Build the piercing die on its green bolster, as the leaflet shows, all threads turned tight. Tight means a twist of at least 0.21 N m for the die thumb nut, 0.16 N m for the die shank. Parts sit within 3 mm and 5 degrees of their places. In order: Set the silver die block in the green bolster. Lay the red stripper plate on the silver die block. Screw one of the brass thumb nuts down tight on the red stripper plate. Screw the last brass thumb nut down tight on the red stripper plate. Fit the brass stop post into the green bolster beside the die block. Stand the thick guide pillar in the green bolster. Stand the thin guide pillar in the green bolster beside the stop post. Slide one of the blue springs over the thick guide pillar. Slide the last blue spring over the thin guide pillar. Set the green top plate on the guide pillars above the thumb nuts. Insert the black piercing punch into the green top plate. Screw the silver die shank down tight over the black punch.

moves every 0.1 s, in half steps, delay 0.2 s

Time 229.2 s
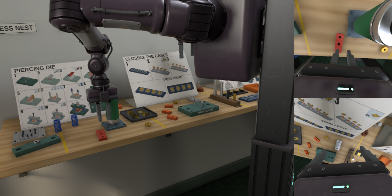C516 R557536591500600500564500577110e623450557 L453583469500600500592500539039e458484402

L502512499
hold
hold
hold
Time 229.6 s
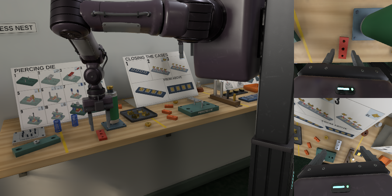C516 R557536591500600500564500577110e623450557 L451589468500600500594500535054e457486402

L501514497
L501528497
L501532497
L502530499
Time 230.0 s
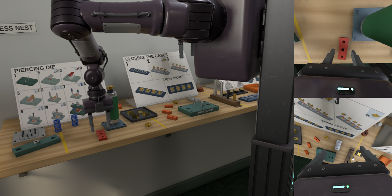C516 R557536591500600500564500577110e623450557 L451592468500600500594500535054e457488403

L502518499
hold
L501498497
hold
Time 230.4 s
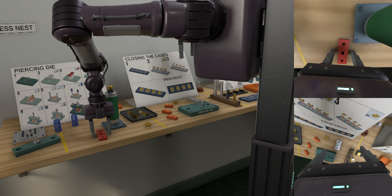C516 R557536591500600500564500577110e623450557 L451597469500600500594500535054e457490405

hold
hold
L502498499500498500460
L502498499500498500460
L501500497500500500460
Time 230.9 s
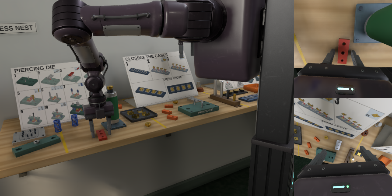C516 R557536591500600500564500577110e623450557 L451596468500600500593500536054e457490404

L501500497
hold
L502498499500500500462
hold
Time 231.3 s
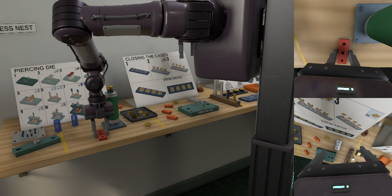C516 R557536591500600500564500577110e623450557 L451597468500600500593500536032e457490404

hold
L501492497
L501480497
L504458500502498499500e502478495
L513436499500494500500
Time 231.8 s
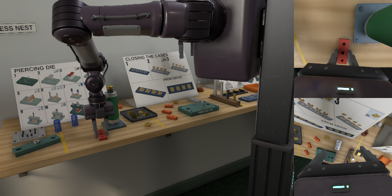C516 R557536591500600500564500577110e623450557 L451596468500600500593500536031e457489404

L537428500500482500500
L572438502500466500500
L593450504500456500500
L599456505499452498500e501482518
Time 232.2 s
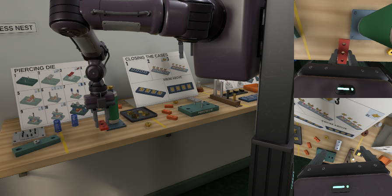C516 R557536591500600500564500577110e623449557 L456583469500600501589500545031e458484400

L595458507499454498500e501466527
L587460505499458498500e503468535
L569468501499468498500e505466529
L546480500500478500500e504472523
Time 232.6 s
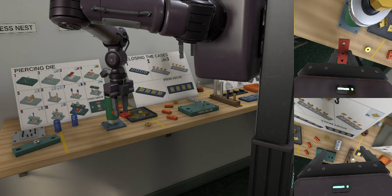C516 R557536591500600500564500577110e623450557 L477573470500600501568500573031e458478404

L524488498500488500500e503484514
L509494500
hold
hold
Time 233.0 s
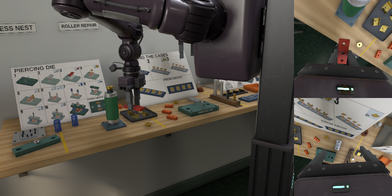C516 R557536591500600500564500577110e623450557 L486569471500600500557500582031e459474407

hold
B499500496
B495500485
B490500469
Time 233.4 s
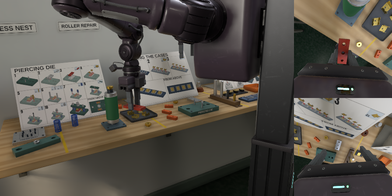C516 R557536591500600500564500577110e623450556 L486570471500600500557500582031e459474408

B485501454
B481501443
B478501436
B477502432
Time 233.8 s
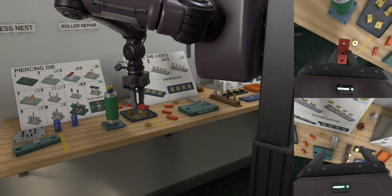C516 R577536589500600500572500569110e642450546 L493570478501600500566500575031e460474419

B478502434
B480501439
B483501449
B487501461
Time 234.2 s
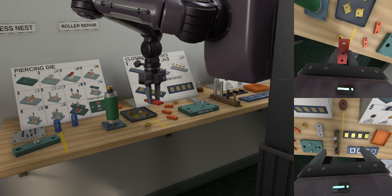C516 R614536580500600500585500553110e668450525 L509569488500600500580500560031e464474437

B492501476
hold
hold
hold
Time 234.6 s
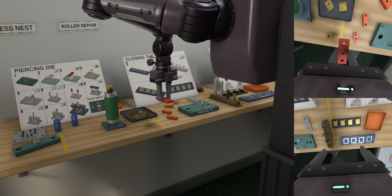C516 R631536572500600500590500544110e676450515 L517569491500600500586500552031e467474444

hold
hold
hold
hold
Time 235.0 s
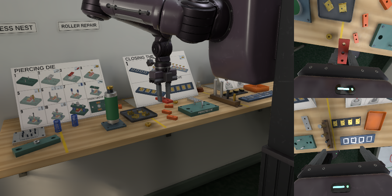C516 R630536573500600500590500544110e676450515 L516570492500600500585500552031e467474444

R502498499
R507498501501504502500
R513496499501506502500
R520494498501506502500 L501498497
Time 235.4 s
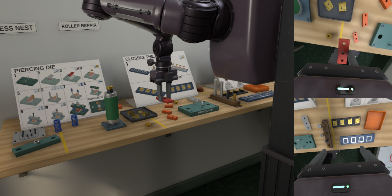C516 R631536573500600500590500544110e677450515 L517570491500600500585500552031e467474444

R525494500502508504500e510498490
R530494500503510505500e513498486
R531494499503512505500e517504486
R534496500503514505500e519508485
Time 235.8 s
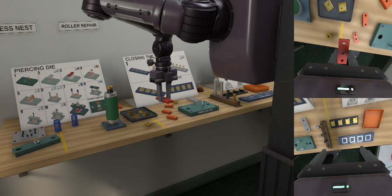C516 R635535574497600501592502539110e681451512 L517570492500600500585500552031e467474444

R538496498501514506500e523510483
R538500495502514508500e526514481
R537504493500516509500e528518480
R535506492499516510500e527522483
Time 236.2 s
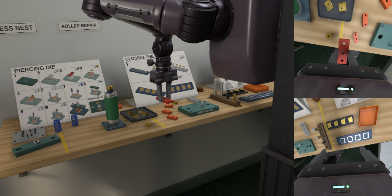C516 R643535574492600503595507529110e687453507 L517570492500600500585500552031e467474444

R532510492500516512500e529524482
R528516489501516513500e530528479
R522520486499516514500
R515524485497514515500
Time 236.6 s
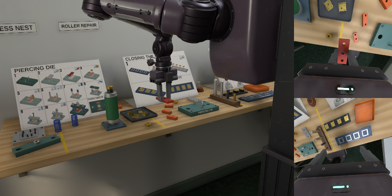C516 R651537573484599504597515517110e695459502 L517570492500600500585500552031e467474444

R505528484495512516500
R494530485493510517500e520546496
R484532484494508519500e520556498
R473536483494506519500e516554500
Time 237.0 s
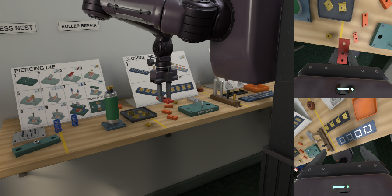C516 R653543570472596503596528507110e701469498 L517570492500600500585500552031e467474444

R462534484493502517500e508556511
R453534485493500517500e504560516
R442532486493498517500e500560521
R432526485493494517500e495560528
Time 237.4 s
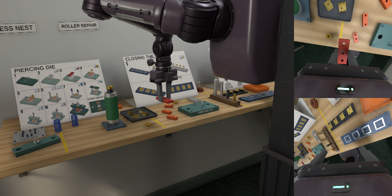C516 R646551568459591499591541502110e703481499 L517570492500600500585500552031e467474444

R426522486494492515500e488552532
R422516486495488512500
R418514483495486512500
R416508484497486511500e471532543 Le500500500
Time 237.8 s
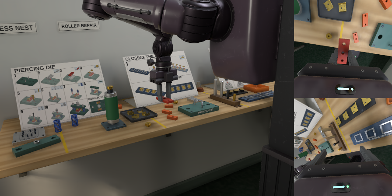C516 R631557565449585493585552504110e701491505 L517570492500600500585500552031e467474444

R418502483498484505500e470516546
R416494484502480504500e463514552
R422494483503480501500e462506551
R432494485502482499500e461496549
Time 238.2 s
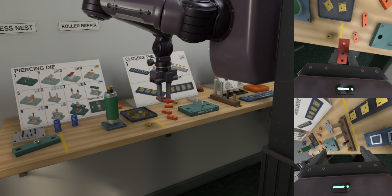C516 R613559563445582484581557513110e695496514 L517570492500600500585500552031e467474444

R440490487504482495500e458490544
R451492486505482493500e459482541
R462492489508484489500e462472539
R474492494508486486500e461466533
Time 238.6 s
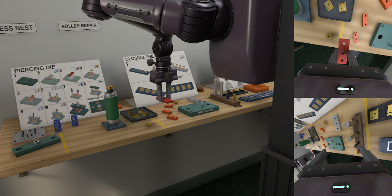C516 R599558560449584478580555525110e687494523 L517570492500600500585500552031e467474444

R485494497507486485500e464464531
R496496502509488484500e465462524
R506496506511490483500e467458518
R514494508510492481500e469454515
